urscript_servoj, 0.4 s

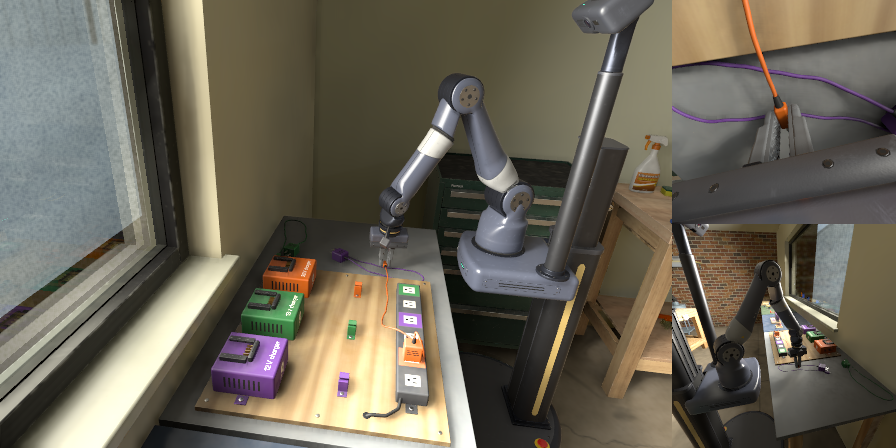R joints -20 41 107 -18 36 116, 415 90 29, 3 -18 -98, 99 15 0, 12. Torso joints 538. Base. Camera 447 1289 693, 10 -91 -41, -99 -13 4
servoj([-0.3542, 0.7099, 1.8643, -0.3086, 0.6223, 2.0325])
rq_move(228)
set_torso([0.538])
set_base([0.000, 0.000, 0.0000])

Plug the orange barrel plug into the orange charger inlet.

servoj([-0.3789, 0.5609, 1.8970, -0.3348, 0.6461, 1.8764])
rq_move(254)
